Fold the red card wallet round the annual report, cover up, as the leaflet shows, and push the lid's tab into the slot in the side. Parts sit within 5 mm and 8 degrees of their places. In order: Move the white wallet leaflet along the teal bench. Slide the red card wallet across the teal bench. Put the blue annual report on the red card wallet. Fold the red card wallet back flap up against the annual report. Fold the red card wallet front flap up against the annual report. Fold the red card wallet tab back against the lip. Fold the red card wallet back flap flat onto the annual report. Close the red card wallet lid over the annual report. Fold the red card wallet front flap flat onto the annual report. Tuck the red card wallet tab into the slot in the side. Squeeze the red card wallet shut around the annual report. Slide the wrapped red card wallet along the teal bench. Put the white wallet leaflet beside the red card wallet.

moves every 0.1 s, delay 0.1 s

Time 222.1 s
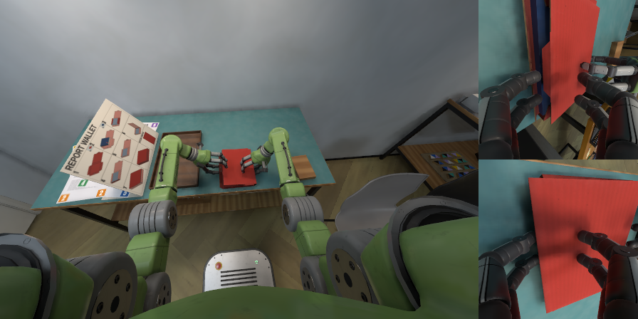C555 R513678359456590495411456491053t519465646i518534646m482535647r482465646e545620285 L476669357570571508570429508049t518533647i518468646m482468646r482532647e444611277 E495555

L500505467
L501505468
Rt500498500i500502500m500501500r500498500 L501503480
Rt500497500m500501500
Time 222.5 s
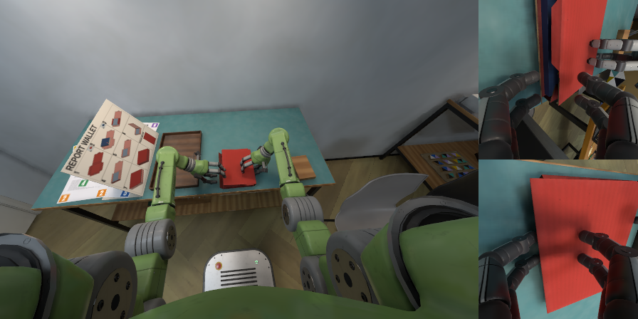C555 R512679360456590495411456491055t519465646i518535646m482536647r482465646e545620286 L475671345570571508571430508050t518533647i518467646m482467646r482532647e445614265 E495555

Rt500498500m500501500
Rm500501500
L500499501
R502499499500500503500t500498501 L500497509
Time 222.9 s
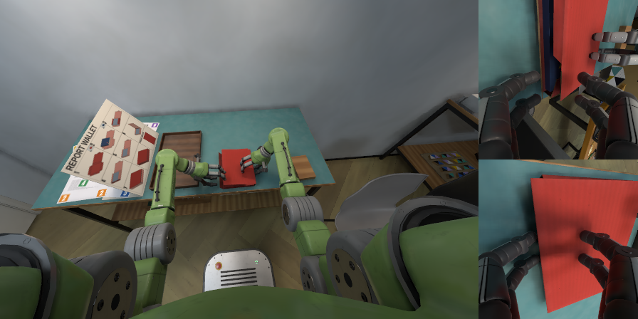C555 R513678360456590495411456491057t519464646i518536646m482537646r482463646e545620286 L475672343570571507570429508050t518533647i518467646m482467646r482532647e445614264 E495555

R503498498500500507500 L501496518500500499500t500497500i500502500m500502500r500497500
R503498499499500509500 L500496522501500496500t500495500i500505500m500505500r500495500
R503499499499500509500 L498498521501500494500t500495500
R502499499500500506500 L497499520501500492500t500499500i500501500m500501500r500499500
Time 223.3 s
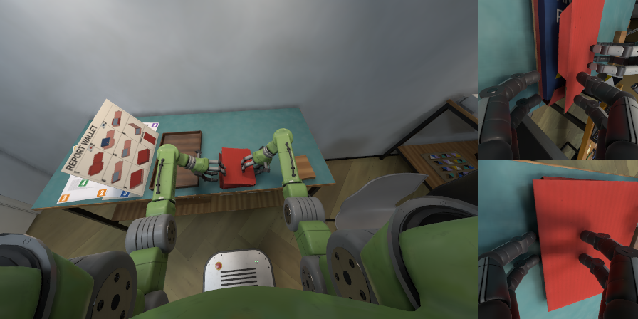C555 R513678360450587495414450491058t519463647i518537646m482538647r482463646e547620286 L475671349571570507569428507048t518531647i518468646m482468646r482531647e444613271 E495555

Rt499498500m500499500 L498499519501500491500t500494498i500508498m500508498r500491498
L498500511501499494500t500489497i500515496m500515496r500484496
R499500499 L499500503t500488497i500516496m500516496r500483496
Lt500496500i500506499m500507499r500494499
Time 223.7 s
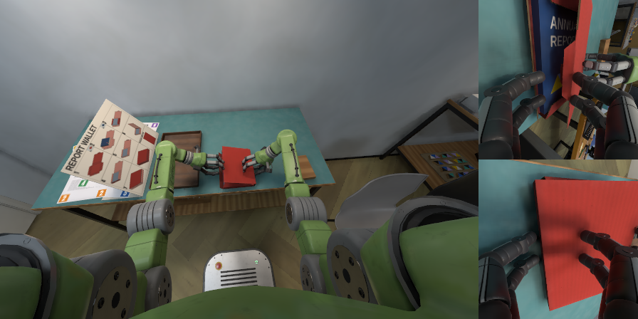C555 R514677359445583494417444491058t518464647i518537646m482538647r482463646e548620285 L475670357579561507560420507036t518526646i518475645m482474645r482525646e441613279 E495555

Lt500508502i500490503m500490503r500512503
Lt500510503r500517504
Rt501498500 Lt500508502r500518504
Lt500503501i500496501r500515503
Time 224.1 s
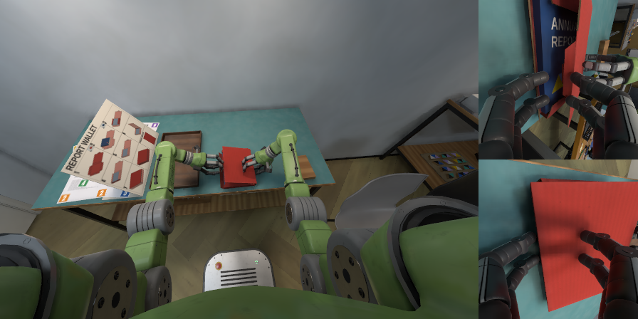C555 R514677359444583494417444491058t518463647i518537646m482537646r482463646e548620286 L474670358579560508560420507032t518525646i518477646m482477646r482520645e441613279 E495555

Lr500506501
Lr500497500
Lt500499500r500494499
Ri500500501 L501499499
